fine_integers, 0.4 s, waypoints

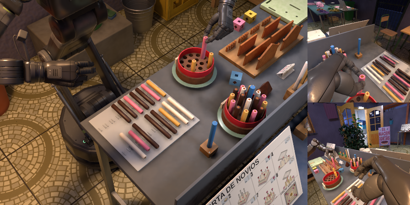R 412 -247 1157, -15 78 -61, 88 39 28, 24, tips 15 27 124, 23 66 126, 7 66 125, -10 40 66, -21 39 60. L 519 218 1058, -25 -58 -78, -92 40 0, 2, tips 15 -35 124, 16 -59 125, 7 -45 62, -10 -43 56, -21 -40 52. Base. Camera 1104 -602 1932, -45 42 -79, 68 73 0
41153,-24726,115675,-11686,-20940,-9056,2382,1487,2691,12387,2322,6558,12553,658,6589,12534,-955,4000,6603,-2136,3889,5956,51911,21772,105818,13811,-21152,4907,231,1510,-3451,12396,1574,-5864,12516,676,-4501,6244,-1043,-4263,5636,-2118,-3971,5218,0,0,0

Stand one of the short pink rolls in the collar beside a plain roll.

41136,-24785,115677,-11684,-20954,-9064,2441,1486,2699,12387,2320,6563,12551,657,6524,12518,-957,4005,6607,-2119,3884,5961,51911,21772,103318,13809,-21152,4909,0,1618,-4410,12091,1740,-4958,12217,666,-4402,6366,-1064,-4285,5585,-2049,-3954,5267,18,-25,-4
